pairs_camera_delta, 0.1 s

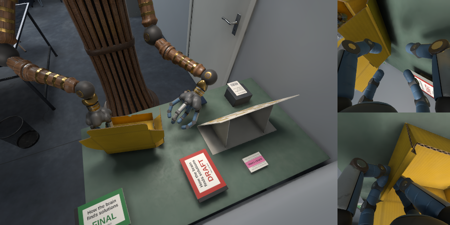R -335 124 908, 16 80 57, 92 8 -38, 11, tips 0 -21 173, 0 4 179, -10 9 173, -13 -14 171. L 45 45 892, -57 80 19, 36 4 93, 77, tips 0 48 179, 48 0 179, 0 -48 179, -48 0 179. Base. Camera 849, -2 -58 -81

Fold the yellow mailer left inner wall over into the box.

R: position x=-1 y=+6 z=+9 rotation rx=+0.6 ry=+0.7 rz=+0.2 grip=-11 thumb thumb_x=+0 thumb_y=+15 thumb_z=-9 index index_x=-44 index_y=-4 index_z=-38 middle middle_x=+10 middle_y=-32 middle_z=-24 ring ring_x=+25 ring_y=+14 ring_z=-19 | L: position x=-21 y=+16 z=-2 rotation rx=+2.2 ry=-4.4 rz=+0.8 index index_x=+0 index_y=+0 index_z=+0 middle middle_x=+0 middle_y=+0 middle_z=+0 ring ring_x=+0 ring_y=+0 ring_z=+0 | base forward=+0 left=+0 turn_left=+0.0
